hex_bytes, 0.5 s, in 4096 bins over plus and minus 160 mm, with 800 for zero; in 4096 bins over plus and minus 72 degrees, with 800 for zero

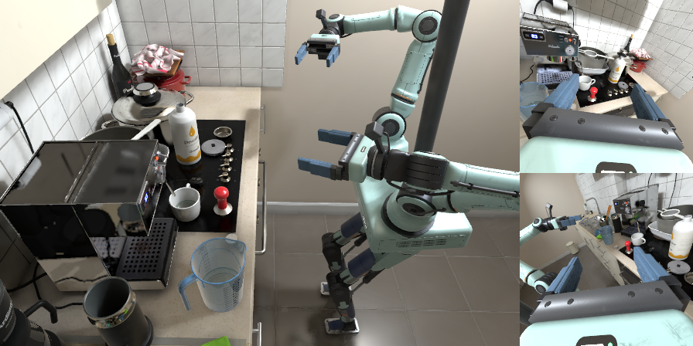R 170 460 1051, -44 17 -88, -88 13 46, 94. L 119 461 592, -85 16 51, 50 -8 86, 94. Camera 788, 0 67 75, 100 0 0

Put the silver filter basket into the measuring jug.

8008008008008008000008988398B780C7FF84A000
